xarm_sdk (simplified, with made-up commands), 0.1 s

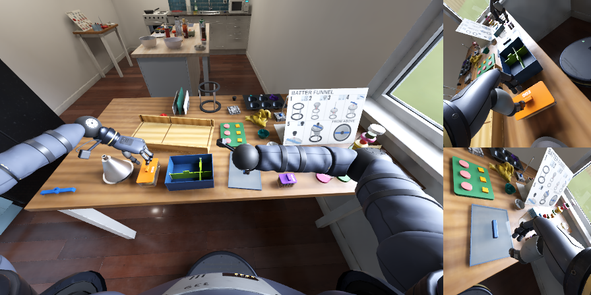R 461 -120 126, 0 0 -100, 77 -64 0, 24, tips 15 28 124, 24 66 125, 7 66 126, -10 41 66, -22 39 59. L 506 344 114, 0 0 -100, -9 100 0, 24, tips 15 -27 124, 23 -66 125, 6 -66 125, -10 -41 66, -22 -39 60. Base. Head 0 49. Camera 128 1 637, 66 0 -75, 0 -100 0
right.set_servo_cartesian([461.5, -119.7, 125.5, 180.0, 0.0, 50.0])
right.set_gripper_position(211)
right.move_thumb(15.2, 27.6, 124.4)
right.move_index(23.9, 66.4, 125.2)
right.move_middle(6.7, 66.3, 125.6)
right.move_ring(-9.7, 40.7, 66.3)
right.move_little(-21.7, 38.9, 59.5)
left.set_servo_cartesian([505.5, 343.6, 113.9, -179.8, 0.1, -175.1])
left.set_gripper_position(212)
left.move_thumb(15.1, -27.4, 124.4)
left.move_index(23.5, -66.3, 125.4)
left.move_middle(6.3, -66.4, 125.5)
left.move_ring(-9.8, -40.5, 65.7)
left.move_little(-21.6, -39.2, 59.6)
base.move(0.0, 0.0, 0.0)
head.move(-0.1, 48.7)

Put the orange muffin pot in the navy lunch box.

right.set_servo_cartesian([461.7, -120.0, 125.1, 180.0, 0.1, 50.0])
right.set_gripper_position(212)
right.move_thumb(15.4, 27.5, 124.4)
right.move_index(23.9, 66.4, 126.0)
right.move_middle(6.7, 66.5, 125.7)
right.move_ring(-9.7, 40.7, 65.9)
right.move_little(-21.6, 38.8, 59.4)
left.set_servo_cartesian([504.8, 346.2, 110.2, -180.0, -0.1, -175.1])
left.set_gripper_position(210)
left.move_thumb(15.2, -27.3, 124.5)
left.move_index(23.4, -65.9, 125.5)
left.move_middle(6.3, -66.8, 125.5)
left.move_ring(-9.9, -40.8, 65.3)
left.move_little(-21.4, -39.3, 59.6)
